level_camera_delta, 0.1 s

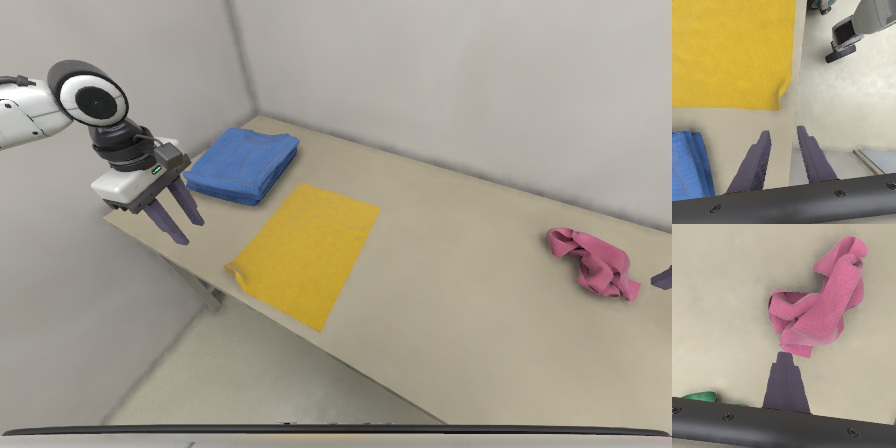R 687 474 239, 12 99 3, 59 -9 80, 0. L -295 385 309, 0 100 0, -26 0 -97, 40. Base. Head 0 50. Camera 1367, 0 77 64, 100 0 0

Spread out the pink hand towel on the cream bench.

R507500487500502500501 L505500503500501500500 B500500505
